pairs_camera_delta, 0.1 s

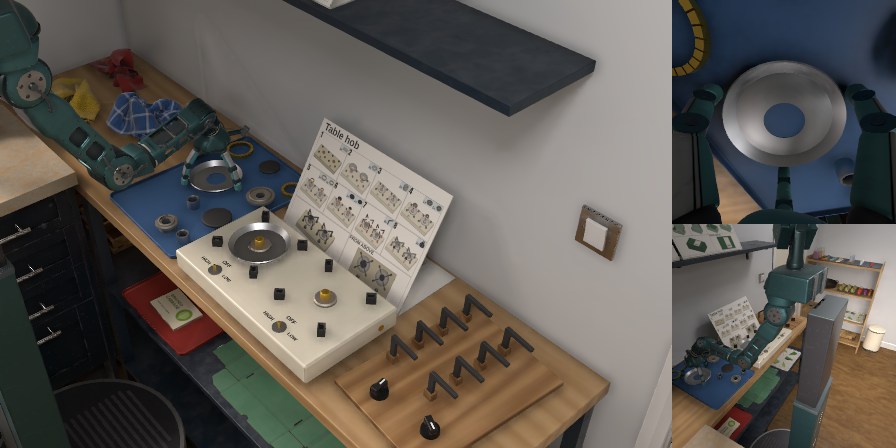R -326 -134 2266, 0 78 63, -16 62 -77, 148, tips 0 -84 152, 73 42 152, -73 42 153. Base. Camera 1343, 0 -78 -63

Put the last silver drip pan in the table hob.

position x=+0 y=+0 z=+0 rotation rx=+0.1 ry=+0.1 rz=-0.1 grip=-5 thumb thumb_x=+0 thumb_y=+5 thumb_z=+0 index index_x=-5 index_y=-3 index_z=+0 middle middle_x=+4 middle_y=-2 middle_z=+0 | base forward=+0 left=+0 turn_left=+0.0
